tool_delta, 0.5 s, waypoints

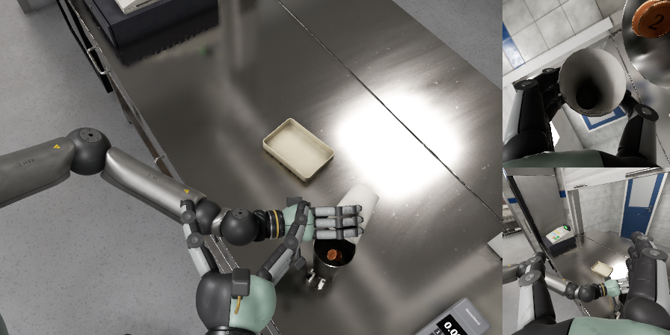R -16 509 223, 8 7 99, 100 3 -9, 126, tips 0 -75 145, 23 74 147, 0 74 147, -23 74 147. L 195 840 362, 98 13 13, -18 86 48, 63, tips 0 46 145, 23 -33 146, 0 -35 147, -23 -31 147. Camera 1069, -1 86 50, 100 1 0

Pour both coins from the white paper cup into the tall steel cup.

R500500500500500500500 L514490489508494540485t500496500i500502500m500502500r500501500
